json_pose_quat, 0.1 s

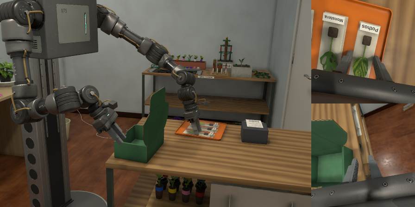R 512 -206 895, 54 27 -80, 23 -96 -16, 26. L 654 307 779, 34 3 -94, 9 -100 0, 51. Base. Camera 1110 -1116 1350, -43 86 -28, 89 45 2
{"right": {"position": [0.512, -0.206, 0.895], "rotation": [0.113, -0.944, -0.087, -0.297], "gripper": 0.026}, "left": {"position": [0.654, 0.307, 0.779], "rotation": [0.007, -0.984, -0.043, -0.172], "gripper": 0.051}, "base": [0.000, 0.000, 0.000]}

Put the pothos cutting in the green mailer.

{"left": {"position": [0.654, 0.307, 0.795], "rotation": [0.007, -0.984, -0.043, -0.174], "gripper": 0.050}}
